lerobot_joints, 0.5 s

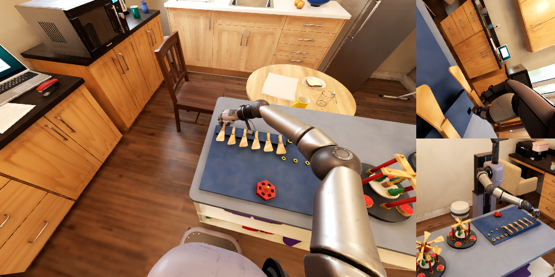R joints 86 21 78 60 -43 -41 -81, 611 48 67, 26 18 -95, -2 98 18, 7, tips 13 29 105, 20 49 105, 5 48 106, -9 35 48. Torso joints 742. Base. Camera 123 16 606, 58 13 -81, 23 -97 0
{"j1.pos": 85.8, "j2.pos": 21.4, "j3.pos": 77.7, "j4.pos": 60.2, "j5.pos": -43.2, "j6.pos": -41.3, "j7.pos": -80.8, "grip.pos": 8, "thumb_x.pos": 12.5, "thumb_y.pos": 29.2, "thumb_z.pos": 104.6, "index_x.pos": 19.6, "index_y.pos": 49.1, "index_z.pos": 105.0, "middle_x.pos": 4.7, "middle_y.pos": 48.2, "middle_z.pos": 105.9, "ring_x.pos": -8.6, "ring_y.pos": 34.9, "ring_z.pos": 47.5, "t1.pos": 741.9, "forward.pos": 0.0, "left.pos": 0.0, "turn_left.pos": 0.0}

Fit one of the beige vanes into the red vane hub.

{"j1.pos": 92.2, "j2.pos": 41.8, "j3.pos": 73.9, "j4.pos": 89.8, "j5.pos": -48.0, "j6.pos": -44.3, "j7.pos": -77.4, "grip.pos": 0, "thumb_x.pos": 13.7, "thumb_y.pos": 47.0, "thumb_z.pos": 97.7, "index_x.pos": 18.4, "index_y.pos": 41.6, "index_z.pos": 102.1, "middle_x.pos": 4.3, "middle_y.pos": 37.7, "middle_z.pos": 101.0, "ring_x.pos": -8.6, "ring_y.pos": 35.8, "ring_z.pos": 46.6, "t1.pos": 740.9, "forward.pos": 0.0, "left.pos": -0.2, "turn_left.pos": 0.0}
